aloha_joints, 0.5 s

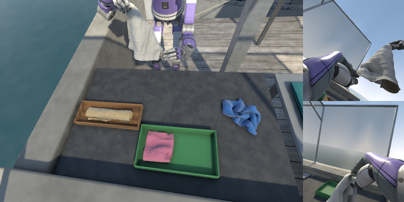R joints 107 29 -28 100 48 -79 47, 624 -90 1283, 46 51 -73, 85 0 53, 0, tips 16 44 122, 21 57 125, 5 55 125, -13 51 121. L joints 46 -1 0 89 113 -36 -41, 610 41 1012, 37 -93 10, -70 -34 -63, 0, tips 14 -38 125, 22 -50 126, 3 -47 126, -13 -47 122. Torso joints 397. Base. Camera 1306 151 1647, -51 -17 -85, -15 98 -11
[0.795, -0.022, 0.008, 1.550, 1.981, -0.635, -0.710, 0.00, 0.014, -0.038, 0.125, 0.022, -0.050, 0.126, 0.003, -0.047, 0.126, -0.013, -0.047, 0.122, 1.864, 0.503, -0.493, 1.749, 0.845, -1.372, 0.823, 0.00, 0.016, 0.044, 0.122, 0.021, 0.057, 0.125, 0.005, 0.055, 0.125, -0.013, 0.051, 0.121, 0.397, 0.000, 0.000, 0.000]

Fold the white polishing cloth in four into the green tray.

[0.909, 0.382, -0.238, 1.737, 1.521, -0.349, 0.025, 0.00, 0.018, -0.067, 0.112, 0.019, -0.033, 0.118, 0.005, -0.039, 0.121, -0.013, -0.047, 0.122, 1.683, 0.623, -0.400, 1.741, 0.954, -1.226, 0.696, 0.00, 0.019, 0.067, 0.110, 0.020, 0.040, 0.118, 0.005, 0.047, 0.121, -0.013, 0.051, 0.121, 0.396, 0.000, 0.000, 0.000]
